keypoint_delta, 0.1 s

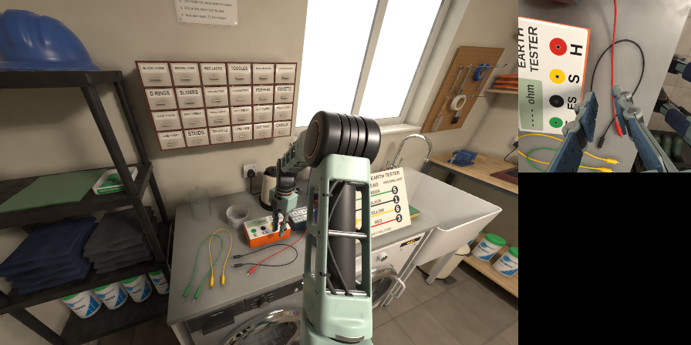R 82 583 543, -6 99 -9, 69 -2 -72, 24. Base. Camera 1604, 0 49 87, 100 0 0

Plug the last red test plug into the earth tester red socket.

R491517490470493471472493473 B500500500
